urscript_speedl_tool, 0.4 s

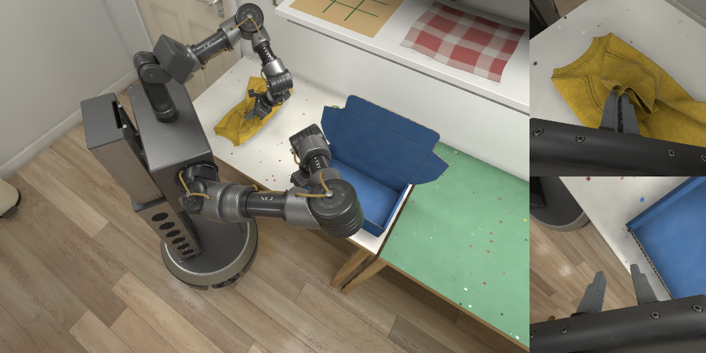R 131 924 497, 0 100 0, 84 0 55, 37. L -87 1001 905, -65 76 4, 10 4 99, 3. Base. Camera 1060, -1 86 51, 100 1 0

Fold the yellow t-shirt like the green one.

speedl(in_tool([0.000, 0.000, 0.000, 0.00, 0.00, 0.00]), a=5) # right
rq_move(169) # right
speedl(in_tool([-0.007, 0.000, 0.007, -0.02, 0.04, -0.07]), a=5) # left
rq_move(255) # left
set_base([0.000, 0.000, 0.000])
